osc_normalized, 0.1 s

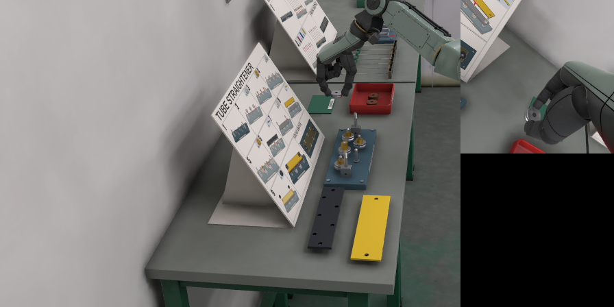R 640 -242 926, 1 -1 -100, 99 17 1, 13, tips 20 33 149, 21 77 150, 8 53 76, -13 50 68. Base. Camera 35 1573 1749, 41 -79 -46, -91 -41 -11

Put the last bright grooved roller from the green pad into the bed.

[-0.087, 0.104, 0.030, 0.000, 0.000, 0.000, 1.00, 0.000, 0.000, 0.000, 0.000, 0.000, 0.000, 0.000, 0.000, 0.000, 0.000, 0.000, 0.000, 0.000, 0.000, 0.000]
